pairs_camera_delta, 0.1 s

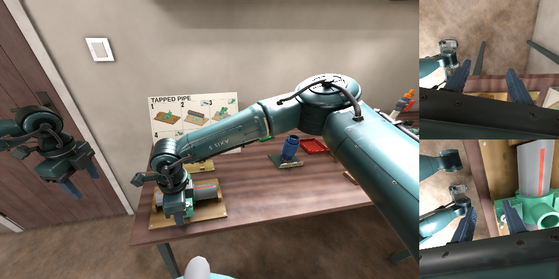R -85 206 429, 1 82 57, -18 -56 81, 45. L -364 132 444, 0 82 57, 9 -57 82, 60. Base. Camera 501, 0 -82 -58

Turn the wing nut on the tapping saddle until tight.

R: position x=+17 y=-11 z=+17 rotation rx=+0.5 ry=+0.0 rz=+0.0 grip=-11 | L: position x=+0 y=+0 z=+0 | base forward=+0 left=+0 turn_left=+0.0
